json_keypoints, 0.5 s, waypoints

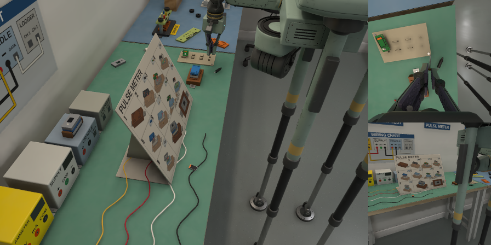R 449 -288 854, 0 0 -100, -99 16 0, 6. Base. Camera 330 922 1550, 14 -72 -68, -98 -20 1
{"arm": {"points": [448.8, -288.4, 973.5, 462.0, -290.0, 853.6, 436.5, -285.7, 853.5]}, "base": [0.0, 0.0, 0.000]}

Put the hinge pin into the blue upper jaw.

{"arm": {"points": [443.1, -252.7, 969.7, 449.9, -245.0, 849.7, 436.3, -260.3, 849.7]}, "base": [-0.3, 0.1, 0.000]}
